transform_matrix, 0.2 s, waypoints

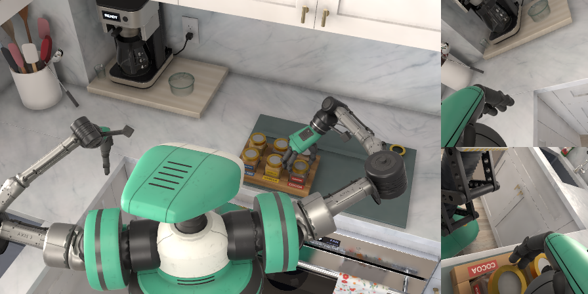R 403 -361 94, 0 1 -100, -27 96 1, 61, tips 15 9 124, 24 85 126, 6 85 125, -10 40 66, -21 39 59. L 392 228 222, 0 0 -100, -100 0 0, 96, tips 15 12 123, 21 -106 124, 4 -106 125, -13 -107 122, -28 -104 102. Base. Camera -659 -8 1258, 71 -7 -70, -11 -99 -2
right matrix: -0.964 -0.267 0.000 0.403 -0.267 0.964 0.008 -0.361 -0.002 0.008 -1.000 0.094; gripper: 0.061; thumb: 0.015 0.009 0.124; index: 0.024 0.085 0.126; middle: 0.006 0.085 0.125; ring: -0.010 0.040 0.066; little: -0.021 0.039 0.059
left matrix: 0.001 -1.000 0.000 0.392 -1.000 -0.001 0.000 0.228 0.000 0.000 -1.000 0.222; gripper: 0.096; thumb: 0.015 0.012 0.123; index: 0.021 -0.106 0.124; middle: 0.004 -0.106 0.125; ring: -0.013 -0.107 0.122; little: -0.028 -0.104 0.102
base: 0.000 0.000 0.000

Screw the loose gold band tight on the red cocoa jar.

right matrix: -0.809 -0.587 -0.003 0.404 -0.587 0.809 0.008 -0.361 -0.002 0.008 -1.000 0.093; gripper: 0.054; thumb: 0.015 0.014 0.124; index: 0.024 0.081 0.125; middle: 0.006 0.080 0.125
left matrix: 0.001 -1.000 -0.001 0.392 -1.000 -0.001 -0.001 0.228 0.001 0.001 -1.000 0.222
